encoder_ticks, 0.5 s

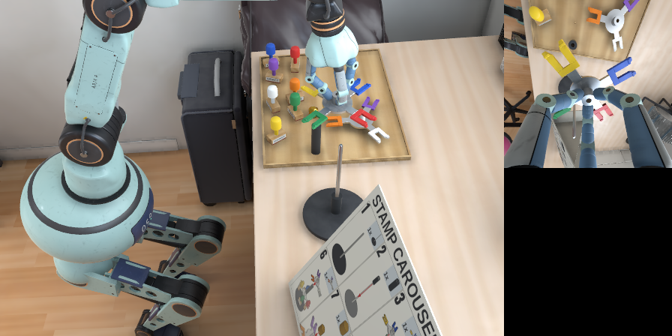R joints -8 5 73 -4 80 15, 526 57 972, 15 -1 -99, 98 -12 15, 17, tips 0 -16 146, 15 9 146, -14 8 146. Torso joints 10. Base. Camera 573 -740 1644, -19 64 -74, 98 21 -7
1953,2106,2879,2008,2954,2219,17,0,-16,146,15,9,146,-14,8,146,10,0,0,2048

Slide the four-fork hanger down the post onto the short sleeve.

2122,2144,2766,2064,3028,2087,2,0,-8,143,5,3,141,-3,2,140,9,0,0,2048
